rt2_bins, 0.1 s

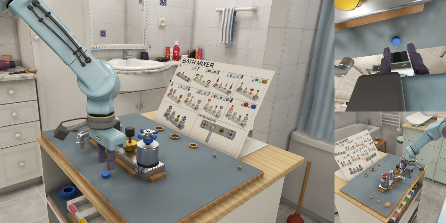R 467 -6 863, 0 0 -100, 1 -100 0, 34. Base. Camera 188 -541 1179, 64 70 -30, 75 -66 4

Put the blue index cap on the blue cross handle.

0 128 128 128 128 128 128 131 128 128 128
